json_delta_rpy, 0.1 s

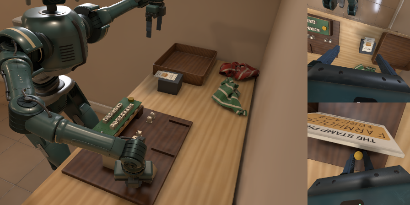R 547 -314 30, -13 29 -95, 91 42 0, 25. L 356 278 335, 0 0 -100, 0 100 0, 110. Base. Camera 781 -811 715, -29 78 -55, 92 38 6

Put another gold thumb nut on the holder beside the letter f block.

{"right": {"position": {"x": 0.1, "y": 0.0, "z": 8.8}, "grip": 0.00}, "left": {"position": {"x": 0.3, "y": -4.2, "z": 0.0}, "rotation": {"roll": 0.0, "pitch": 0.0, "yaw": 3.0}, "grip": 0.64}}
